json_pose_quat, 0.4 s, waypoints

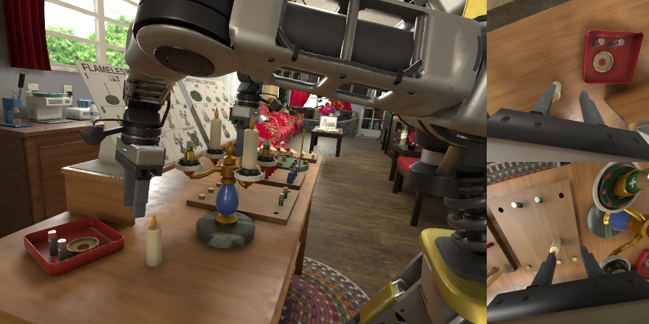R 461 -165 183, 4 2 -100, -7 100 1, 47. L 545 170 120, 8 7 -99, 87 -49 4, 46. Base. Camera 186 566 340, 34 -91 -24, -93 -36 7
{"right": {"position": [0.461, -0.165, 0.183], "rotation": [0.021, -0.035, 0.999, 0.007], "gripper": 0.047}, "left": {"position": [0.545, 0.170, 0.120], "rotation": [0.007, -0.861, -0.505, -0.053], "gripper": 0.046}, "base": [0.000, 0.000, 0.000]}

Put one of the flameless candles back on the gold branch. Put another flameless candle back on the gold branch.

{"right": {"position": [0.492, -0.207, 0.142], "rotation": [-0.003, 0.002, 1.000, 0.000]}, "left": {"position": [0.512, 0.157, 0.124], "rotation": [0.000, -0.820, -0.572, -0.002]}}
